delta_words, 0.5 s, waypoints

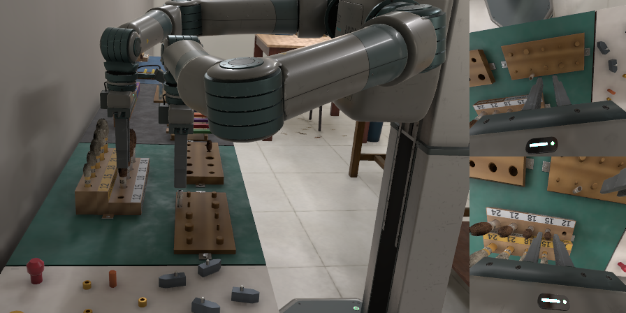R -233 424 1097, 0 100 0, 9 0 -100, 29. L -91 418 991, 0 100 0, 9 0 -100, 27. Base. Camera 522, 2 34 94, 100 -5 0

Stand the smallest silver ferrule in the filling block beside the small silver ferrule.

R right 56 up 47 away 90 tipaway 0 L left 3 away 27 tipaway 0 B500500500
